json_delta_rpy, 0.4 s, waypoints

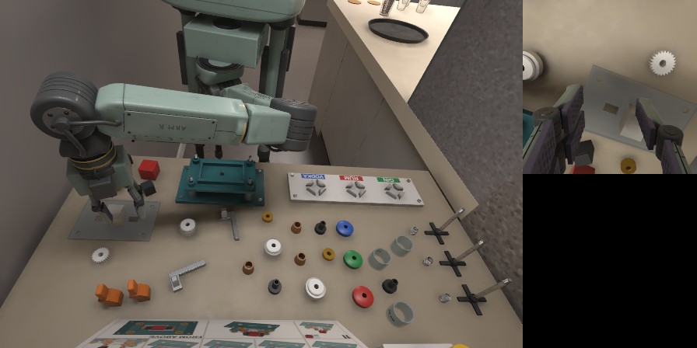R 669 -71 107, -2 0 -100, 55 -84 -1, 49. Base. Camera 929 219 571, -68 -6 -73, -19 98 9

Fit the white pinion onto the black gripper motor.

{"arm": {"position": {"x": 58.7, "y": -44.2, "z": -46.3}, "rotation": {"roll": 0.0, "pitch": -0.9, "yaw": -21.1}, "grip": 0.36}, "base": {"forward": -0.1, "left": 0.0, "turn_left": 0.0}}
